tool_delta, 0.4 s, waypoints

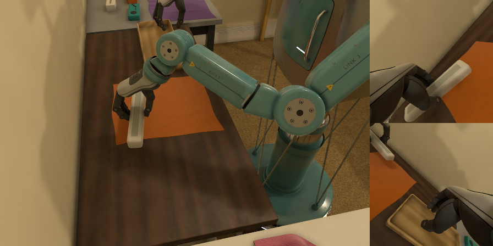R -47 467 926, 0 100 0, -99 0 -17, 32, tips 15 23 124, 21 70 125, 4 70 125. L -124 524 560, 0 100 -1, 100 0 7, 30, tips 15 -25 124, 21 -70 125, 4 -70 125. Base. Camera 608, 0 71 71, 100 0 0

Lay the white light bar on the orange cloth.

R499499499500500499501t501499500i500500500m500500500 L588536509500501489485t502477493i499517495m500509497 B500500500
